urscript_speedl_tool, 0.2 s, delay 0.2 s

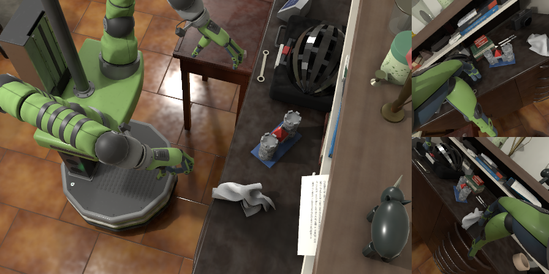R -75 1163 524, 14 99 -2, 98 -14 16, 43, tips 15 -3 145, 15 75 144, 6 34 81. L 40 1154 917, 0 100 0, -96 0 28, 118, tips 15 27 141, 23 -110 144, 6 -110 144. Camera 2548, 1 88 48, 100 -1 0

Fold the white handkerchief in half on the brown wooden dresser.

speedl(in_tool([-0.110, 0.166, 0.104, -0.19, 0.01, -0.61]), a=5) # right
rq_move(190) # right
set_thumb([-0.004, -0.006, 0.002]) # right
set_index([0.000, -0.021, -0.005]) # right
set_middle([0.000, 0.001, -0.005]) # right
speedl(in_tool([0.000, 0.000, 0.000, 0.00, 0.00, 0.00]), a=5) # left
rq_move(0) # left
set_thumb([0.000, 0.000, 0.000]) # left
set_index([0.000, 0.000, 0.000]) # left
set_middle([0.000, 0.000, 0.000]) # left
